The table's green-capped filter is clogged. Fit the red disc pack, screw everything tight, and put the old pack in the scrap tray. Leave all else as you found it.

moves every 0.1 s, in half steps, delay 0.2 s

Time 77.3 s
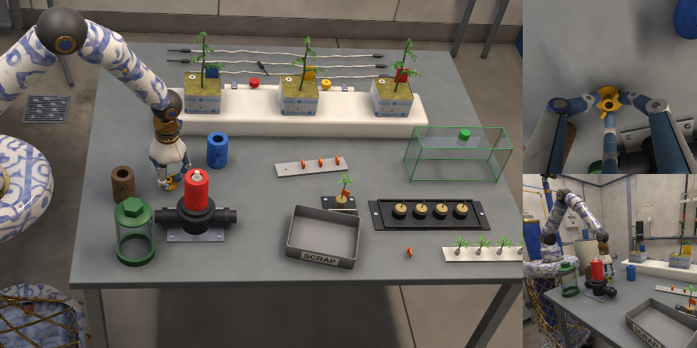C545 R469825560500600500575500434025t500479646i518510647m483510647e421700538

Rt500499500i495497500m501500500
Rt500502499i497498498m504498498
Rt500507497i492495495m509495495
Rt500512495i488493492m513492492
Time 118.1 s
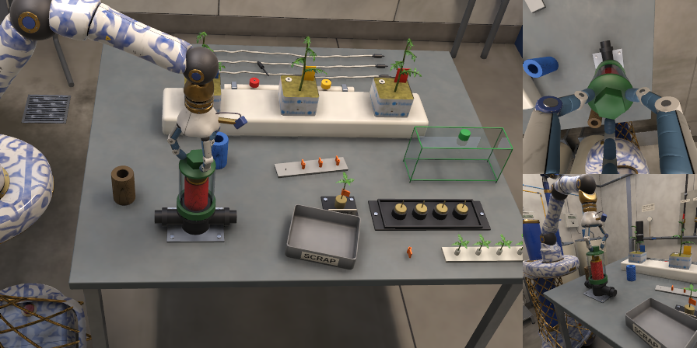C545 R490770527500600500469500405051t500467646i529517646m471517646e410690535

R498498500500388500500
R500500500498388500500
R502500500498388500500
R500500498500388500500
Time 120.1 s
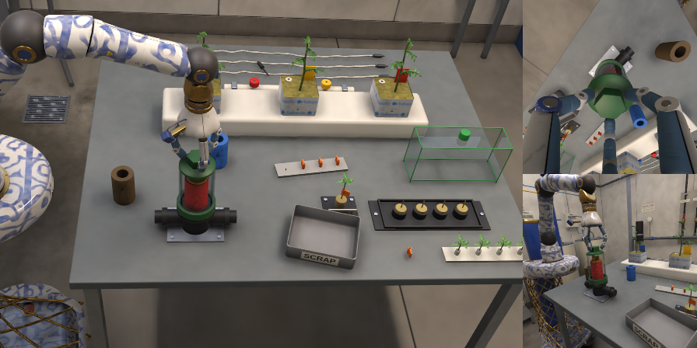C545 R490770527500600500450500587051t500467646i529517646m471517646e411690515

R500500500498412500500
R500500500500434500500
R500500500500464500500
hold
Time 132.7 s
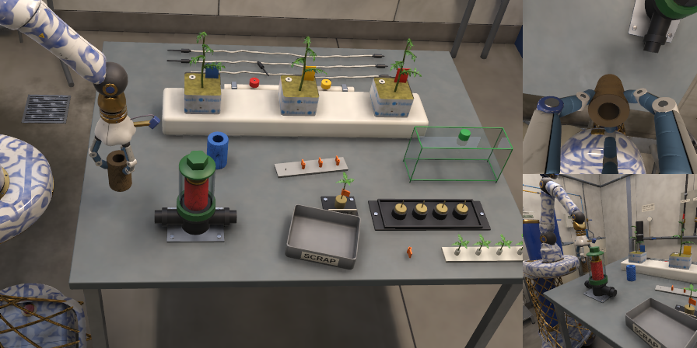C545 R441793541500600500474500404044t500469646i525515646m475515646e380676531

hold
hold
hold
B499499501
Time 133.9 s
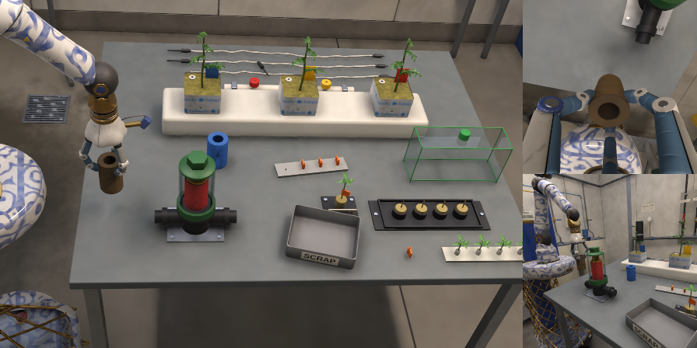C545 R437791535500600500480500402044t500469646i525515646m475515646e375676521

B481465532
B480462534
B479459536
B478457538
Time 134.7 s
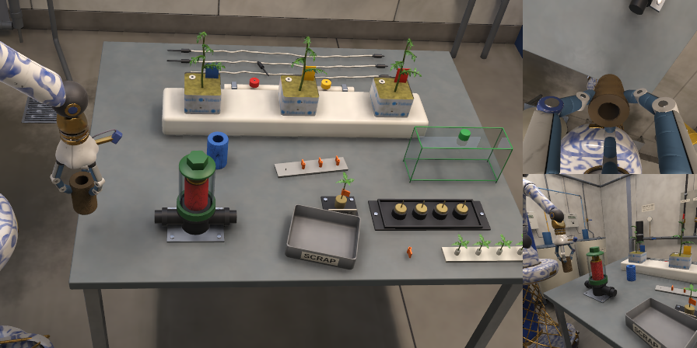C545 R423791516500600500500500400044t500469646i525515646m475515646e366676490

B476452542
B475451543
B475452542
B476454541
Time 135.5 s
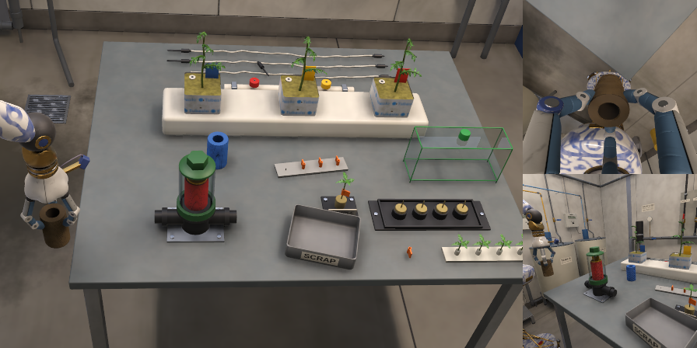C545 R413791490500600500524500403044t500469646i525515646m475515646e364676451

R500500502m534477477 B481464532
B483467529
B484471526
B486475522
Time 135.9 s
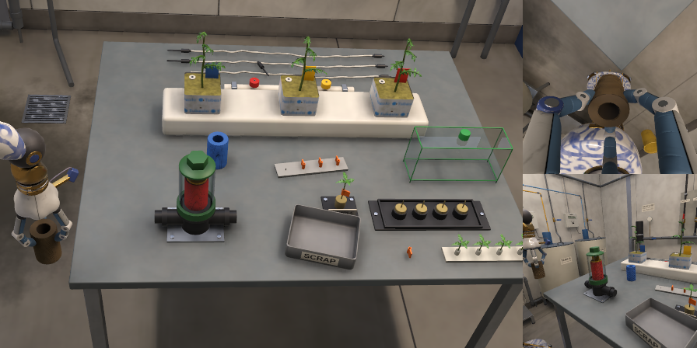C545 R411791479500600500534500406044t500469646i525515646m475515646e366676437

B488479519
B491483516
B493486512
B495491508
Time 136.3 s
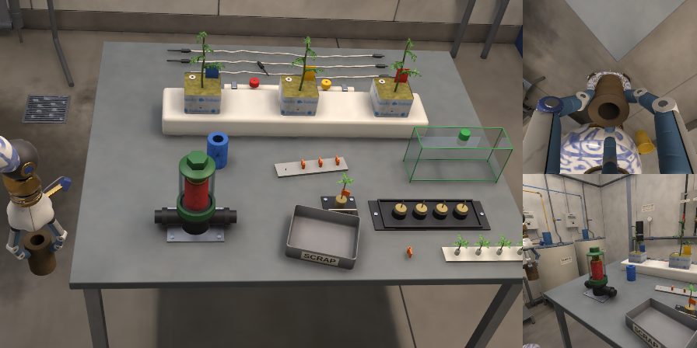C545 R410791474500600500539500408044t500469646i525515646m474515646e367676428

B497495504
B501497501
B506493500
B512486500
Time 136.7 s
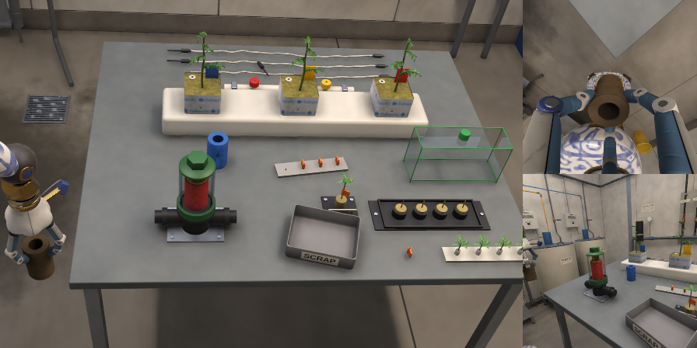C545 R410791472500600500540500408044t500469646i525515646m474515646e368676425

B518477500
B523470500
B528465500
B533460500
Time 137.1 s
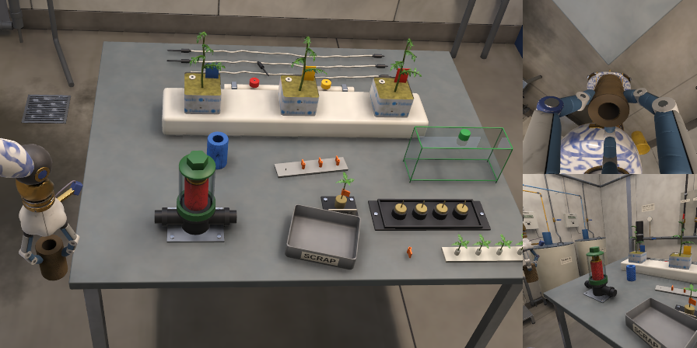C545 R421791472500600500540500408044t500469646i525515646m474515646e379676425

B537454500
B540450500
B543447501
B544445501
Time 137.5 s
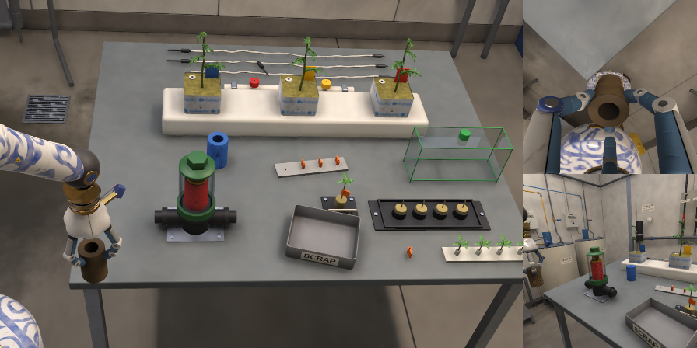C545 R445791471500600500540500408044t500469646i525515646m474515646e403676425

B544445500
B544444500
B544446500
B542448500
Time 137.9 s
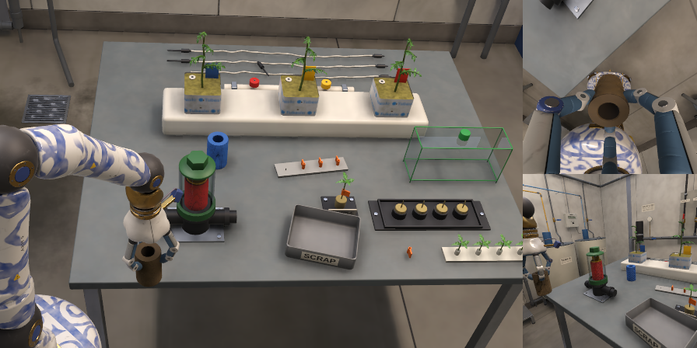C545 R475791471500600500540500408044t500469646i525515646m474515646e433676424

B539452500
B535455501
B532460500
B527467500
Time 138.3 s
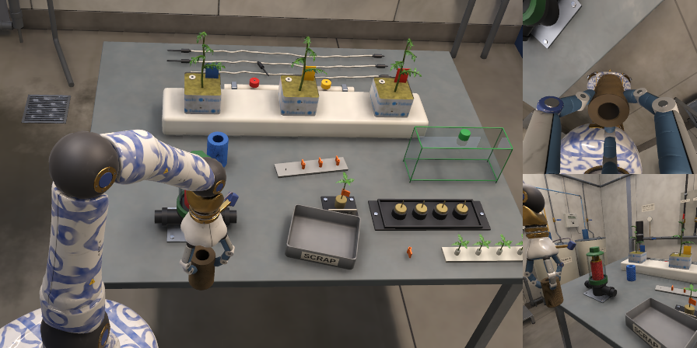C545 R502791471500600500540500409044t500469646i525515646m474515646e460676424

B522474500
Rt500531485i466476477m534476477 B516480500
B510487500
hold
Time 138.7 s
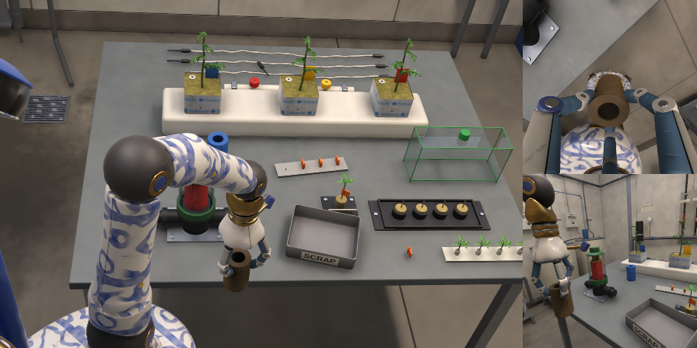C545 R517791470500600500540500409044t500469646i525515646m474515646e475676424

hold
hold
hold
hold
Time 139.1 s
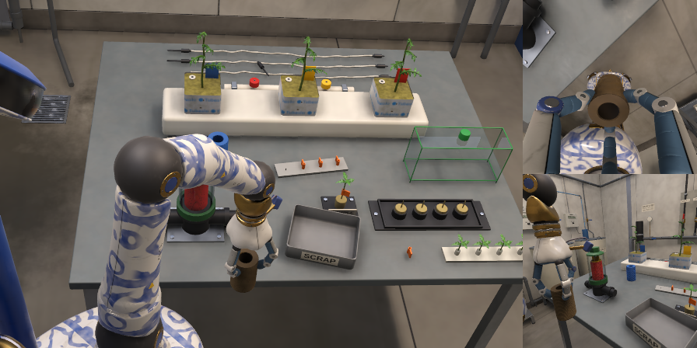C545 R519791470500600500540500409044t500469646i525514646m474515646e477676423

hold
R517498515
R538498534
R559496552
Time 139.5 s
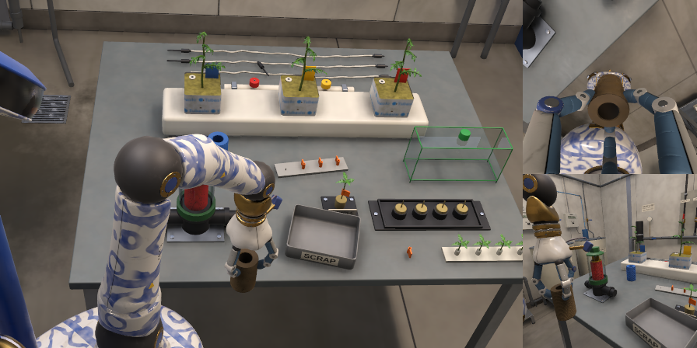C545 R520790471500600500540500409044t500469646i525514646m474515646e478676425

R570496562
R578496569
R582496573
R582494573
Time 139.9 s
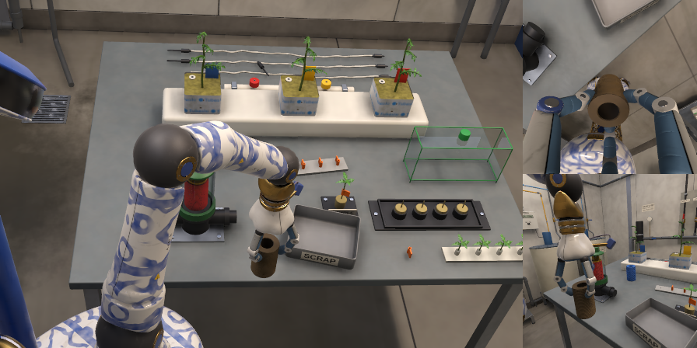C545 R534790484499600500540500409044t500469646i525514646m474515646e484682439

R582494573
R584494573
R582496573
R578496571
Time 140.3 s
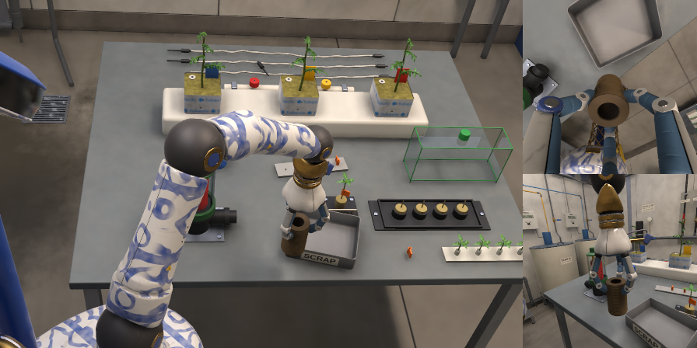C545 R554789501499600499540500408044t500469646i525514646m474515646e495692453

R572498564
R559506550
R542514537
R527524524
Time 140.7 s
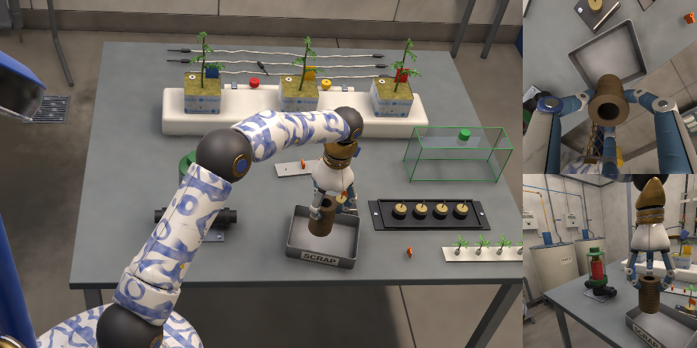C545 R566789513499600499540500408044t500469646i525514646m474515646e506707462

R515528513
R506520506
R500506502500500498500
hold
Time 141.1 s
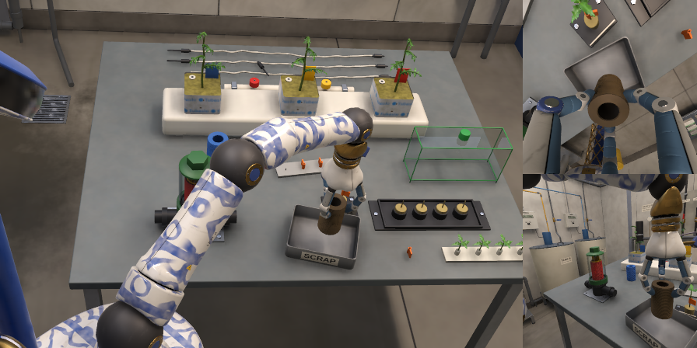C545 R570795516499600500540500408044t500469646i525514646m474515646e510713465

hold
R500520502
R498544502
R498556502
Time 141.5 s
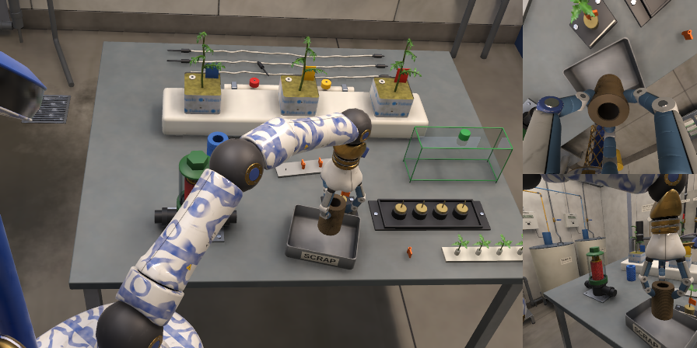C545 R570796517500600500540500408044t500469646i525514646m474515646e510714465

R500552500
R500540500
R500528500
R500520500
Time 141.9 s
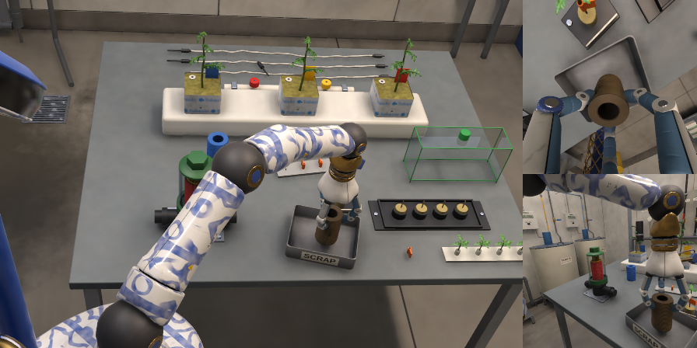C545 R570808517500600500540500408044t500469646i525514646m474515646e511717467

R500514500
R500508500
hold
hold
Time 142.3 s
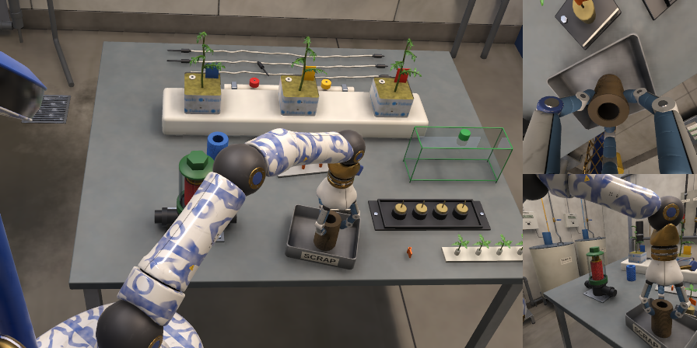C545 R570810517500600500540500408044t500469646i525514646m474515646e511719468

hold
R500500500500498500500t500517494i482487492m518487492
R500498500500496500500t500499500i499500500m501500500
Ri501500500m499500500
Rt500499500i501500500m499500500
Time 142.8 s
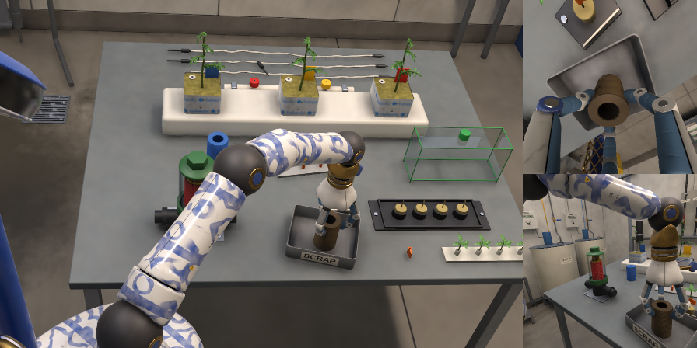C545 R570811517500600500541500409046t500468646i526515646m474515646e511719468

R500496500t500499500i501500500m499501500
R500492498t500498500i501501500m499501500
R500474498t500491500i509505500m491505500
R498454500t500486500i513508500m487507500
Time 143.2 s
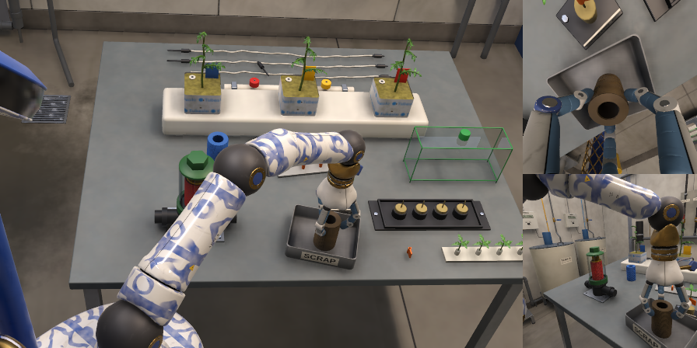C545 R570810517500600500542500409050t500465646i528516647m472516646e511718468

R498438500500502500500t500488500i512507500m488507500
R498432498t500494500
R492430492
R485432483i502501500
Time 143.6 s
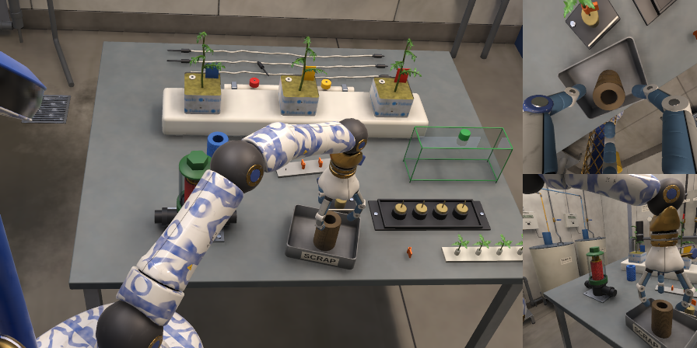C545 R570798517500600500541500409079t500452646i541523647m459523647e510714466

R470434466
R461438456
R459446453
R464456460
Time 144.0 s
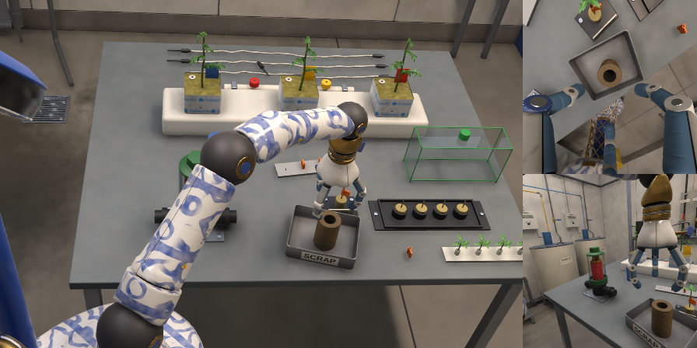C545 R564784511500600500541500409081t500451646i542524647m458524647e503702460

R474470470
R483482483500502502500
R492492492
hold
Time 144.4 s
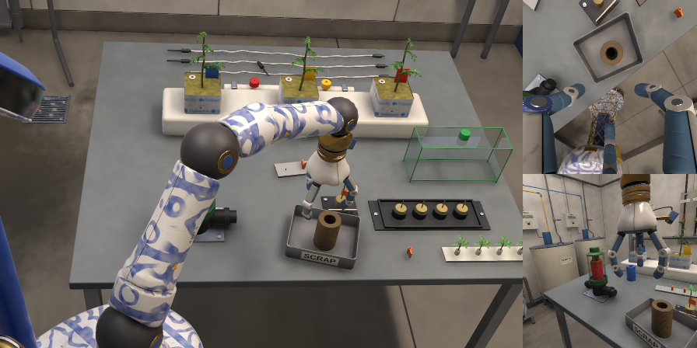C545 R558777504500600501540501408081t500451646i542524647m458524647e497694453

hold
hold
hold
hold
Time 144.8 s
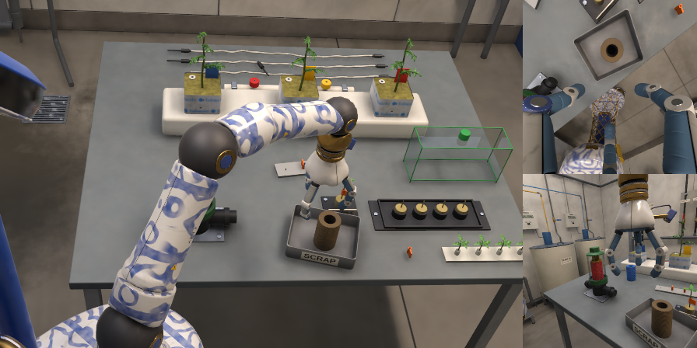C545 R558777504500600500540500408081t500451646i542524647m458524647e497694453

hold
hold
hold
hold
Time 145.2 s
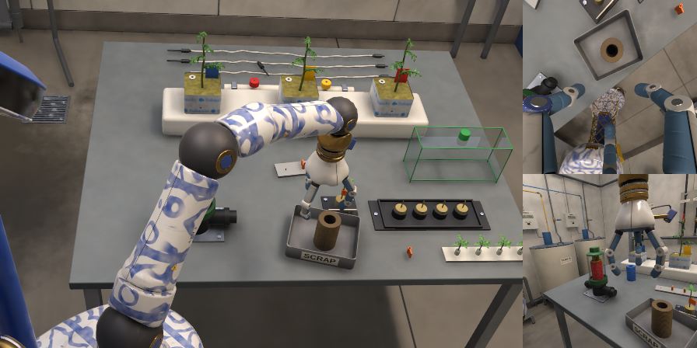C545 R558777504500600500540500408081t500451646i542524647m458524647e497694453

done
